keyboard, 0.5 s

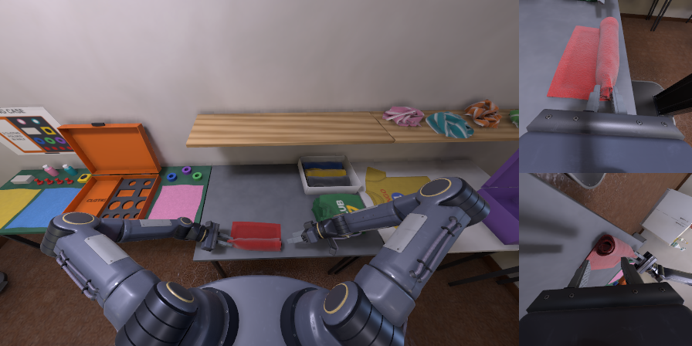R 148 764 300, -76 65 2, -51 -58 -64, 56. L -139 809 299, 80 60 -3, -3 0 -100, 19. Base. Head 0 48. Camera 843, 0 74 67, 100 0 0

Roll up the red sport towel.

R> a5 r3 s1 i41 q35 l1 z7 L> x2
